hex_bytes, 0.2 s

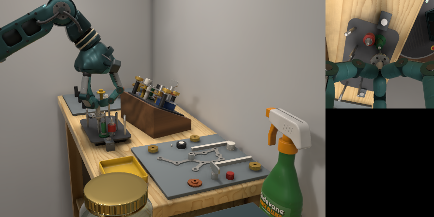R -160 290 857, 0 100 0, -99 0 -16, 6, tips 0 -11 137, 10 6 137, -9 5 136. Base. Camera 379, 0 32 95, 100 -1 0

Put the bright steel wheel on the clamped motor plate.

7FE7FA847800800800FFF800800800800800800800800800800800800
